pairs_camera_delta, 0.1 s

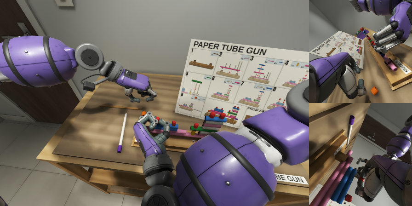R 14 42 377, 45 -59 67, -89 -36 29, 2, tips 18 34 106, 19 57 107, 6 45 65, -10 42 57. L -41 -5 461, 18 62 76, -98 10 15, 10, tips 17 -29 106, 17 -65 108, 6 -44 74, -10 -40 66. Base. Head 28 46. Camera 434, 0 -69 -72

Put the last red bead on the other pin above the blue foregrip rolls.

R: position x=+0 y=+2 z=+4 rotation rx=+0.0 ry=+0.0 rz=+0.0 grip=-2 thumb thumb_x=+1 thumb_y=+4 thumb_z=-2 index index_x=+1 index_y=-4 index_z=-2 middle middle_x=+0 middle_y=+0 middle_z=+0 ring ring_x=+0 ring_y=+0 ring_z=+0 | L: position x=+0 y=+0 z=+0 grip=+1 thumb thumb_x=+0 thumb_y=+0 thumb_z=+0 index index_x=+0 index_y=+1 index_z=+0 middle middle_x=-1 middle_y=+0 middle_z=+0 ring ring_x=+0 ring_y=+0 ring_z=+0 | head pan=-0.1 tilt=+0.0
